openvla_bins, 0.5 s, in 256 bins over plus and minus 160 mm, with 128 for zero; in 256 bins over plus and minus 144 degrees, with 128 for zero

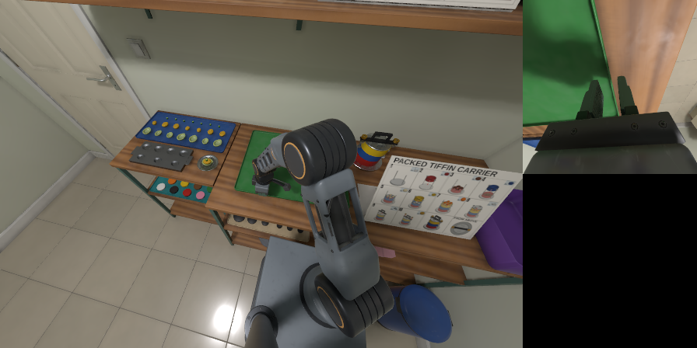R 10 74 788, 0 56 83, -19 81 -55, 26. Base. Head 14 55. Camera 744, 0 -57 -82

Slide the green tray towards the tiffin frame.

153 150 67 128 128 128 174 128 128 128 128 128
